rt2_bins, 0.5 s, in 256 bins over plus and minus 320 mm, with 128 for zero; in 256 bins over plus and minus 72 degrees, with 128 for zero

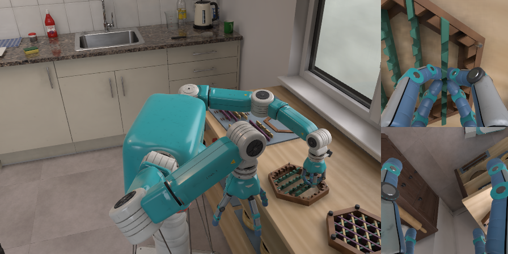R 303 -445 344, 0 0 -100, 83 56 0, 126, tips 0 -73 123, 72 0 123, 0 72 123, -72 0 123. L 588 59 47, 4 2 -100, 100 -1 4, 9, tips 0 11 123, 11 0 123, 0 -12 122, -11 0 123. Base. Camera 293 -1094 974, -14 85 -51, 99 15 -3

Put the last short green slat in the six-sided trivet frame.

0 128 128 128 128 128 128 0 128 128 128 128 128 128 128 128 128 128 128 128 127 127 126 128 129 128 255 128 128 128 128 128 128 128 128 128 128 128 128 128 128 128
